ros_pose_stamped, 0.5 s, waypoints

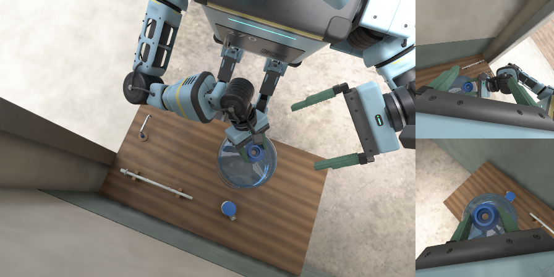R 407 98 349, 35 47 -81, 82 -58 2, 58. L 409 155 620, 43 -70 -57, -67 -67 33, 110. Base. Camera 578 15 1053, -22 -8 -97, -34 94 0
right_pose: {position: {x: 0.4066, y: 0.0981, z: 0.3489}, orientation: {x: -0.844, y: -0.440, z: -0.277, w: 0.135}}
right_gripper: {position: 0.0577}
left_pose: {position: {x: 0.4088, y: 0.1550, z: 0.6201}, orientation: {x: 0.845, y: -0.268, z: 0.349, w: 0.305}}
left_gripper: {position: 0.1100}
base: {forward: 0.0000, left: 0.0000, turn_left: 0.000}

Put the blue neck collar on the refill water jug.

right_pose: {position: {x: 0.4069, y: 0.0980, z: 0.3195}, orientation: {x: -0.843, y: -0.440, z: -0.278, w: 0.136}}
right_gripper: {position: 0.0477}
left_pose: {position: {x: 0.4091, y: 0.1550, z: 0.6199}, orientation: {x: 0.845, y: -0.268, z: 0.349, w: 0.305}}
